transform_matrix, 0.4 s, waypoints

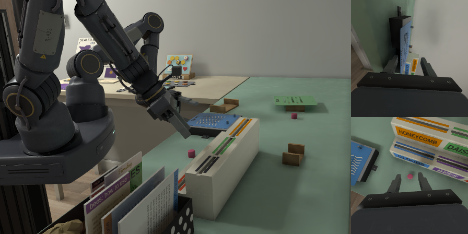R 435 -122 80, 57 3 -82, 6 -100 0, 46. L 448 141 51, 82 -55 -13, 13 -5 99, 62. Base. Camera 496 -1013 390, -9 95 -29, 99 8 -7
right matrix: 0.818 0.055 0.573 0.435 0.048 -0.998 0.029 -0.122 0.574 0.004 -0.819 0.080; gripper: 0.046
left matrix: 0.556 0.128 0.821 0.448 0.831 -0.049 -0.555 0.141 -0.031 0.990 -0.134 0.051; gripper: 0.062
base: 0.000 0.000 0.000

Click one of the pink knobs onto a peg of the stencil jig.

right matrix: 0.817 0.056 0.574 0.444 0.050 -0.998 0.027 -0.121 0.575 0.006 -0.818 0.049
left matrix: 0.556 0.129 0.821 0.424 0.831 -0.050 -0.554 0.159 -0.030 0.990 -0.134 0.059
